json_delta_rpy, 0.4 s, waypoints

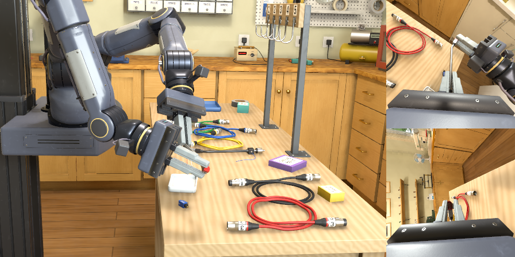R 383 -587 926, 87 -37 -32, -34 1 -94, 14. L 356 -449 944, 6 -70 -72, -87 -39 30, 6. Base. Camera 294 -1509 1245, 7 97 -25, 100 -7 3

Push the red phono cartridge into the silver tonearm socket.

{"right": {"position": {"x": -1.1, "y": -6.4, "z": -0.1}, "rotation": {"roll": 0.1, "pitch": 0.1, "yaw": -1.0}, "grip": 0.00}, "left": {"position": {"x": 0.2, "y": -3.8, "z": -0.1}, "rotation": {"roll": -0.6, "pitch": -0.1, "yaw": -0.1}, "grip": 0.00}}
